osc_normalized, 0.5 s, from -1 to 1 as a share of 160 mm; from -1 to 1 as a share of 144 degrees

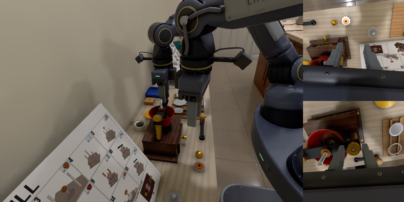R 516 -21 975, 0 0 -100, -11 -99 0, 35. L 400 169 1032, 0 0 -100, 20 98 0, 42. Base. Camera 394 531 1285, 26 -83 -50, -96 -25 -9

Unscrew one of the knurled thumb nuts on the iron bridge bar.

[-0.001, 0.000, 0.001, -0.001, 0.001, -0.414, 0.37, -0.001, 0.002, 0.001, 0.000, 0.000, 0.000, 0.24, 0.000, 0.000, 0.000]
